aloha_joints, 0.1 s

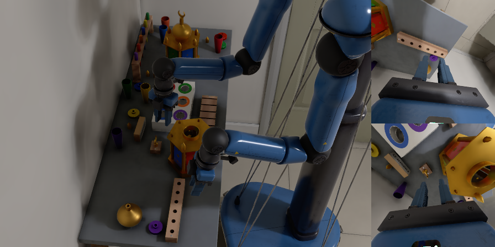R joints -12 9 99 5 -104 -39, 492 -110 170, 6 10 -99, -79 62 2, 31. L joints -1 -7 120 0 -99 -3, 431 213 187, 24 0 -97, 6 100 2, 27. Torso joints 815. Base. Camera 592 1054 1404, -11 -67 -73, -99 16 0
[-0.009, -0.131, 2.099, -0.005, -1.723, -0.049, 0.29, -0.207, 0.161, 1.728, 0.088, -1.813, -0.674, 0.33, 0.815, 0.000, 0.000, 0.000]

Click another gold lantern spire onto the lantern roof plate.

[-0.010, -0.131, 2.099, -0.006, -1.723, -0.049, 0.29, -0.154, 0.190, 1.651, 0.067, -1.753, -0.579, 0.33, 0.815, 0.000, 0.000, 0.000]
